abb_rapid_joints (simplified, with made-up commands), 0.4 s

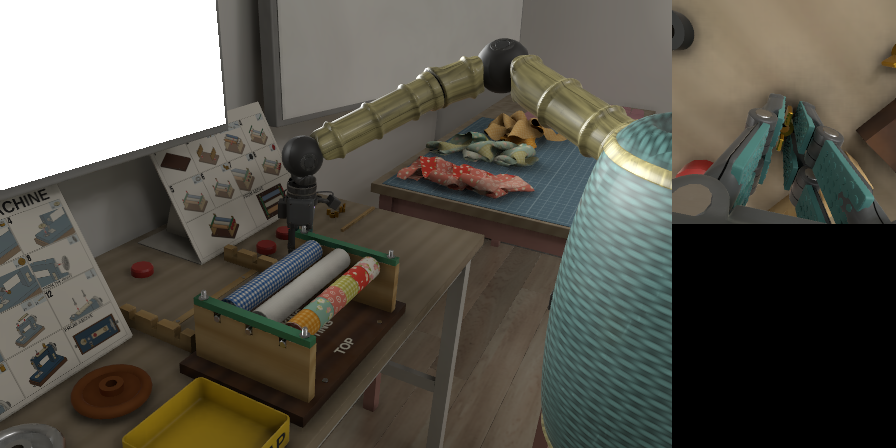R joints 108 32 58 97 -76 -67 -156, 776 -107 762, 0 0 -100, -56 83 0, 11. Torso joints 501. Base. Camera 19 851 1394, 52 -75 -41, -81 -58 4
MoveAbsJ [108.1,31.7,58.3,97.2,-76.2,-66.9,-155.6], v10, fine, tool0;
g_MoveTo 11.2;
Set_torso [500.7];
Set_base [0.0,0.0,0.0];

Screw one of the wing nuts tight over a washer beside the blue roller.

MoveAbsJ [108.7,31.8,58.4,97.3,-75.7,-67.3,-155.8], v10, fine, tool0;
g_MoveTo 7.6;
